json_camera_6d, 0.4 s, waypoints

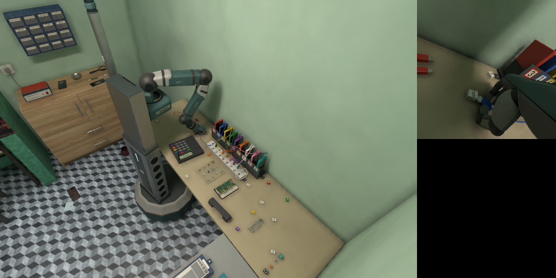R -70 -35 1757, -2 61 79, 99 -6 8, 3, tips 18 34 105, 18 62 106, 7 43 71. Base. Camera 1249, 1 -69 -73
{"arm": {"position": [-0.070, -0.035, 1.757], "rotation": [-0.098, -0.792, 0.602, 0.995, -0.064, 0.078], "gripper": 0.003, "thumb": [0.018, 0.034, 0.105], "index": [0.018, 0.062, 0.106], "middle": [0.007, 0.043, 0.071]}, "base": [0.000, 0.000, 0.000]}

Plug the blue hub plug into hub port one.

{"arm": {"position": [-0.065, -0.033, 1.756], "rotation": [0.062, -0.855, 0.516, 0.998, 0.052, -0.035], "gripper": 0.001, "thumb": [0.017, 0.034, 0.105], "index": [0.018, 0.060, 0.106], "middle": [0.007, 0.044, 0.066]}, "base": [0.000, 0.000, 0.000]}
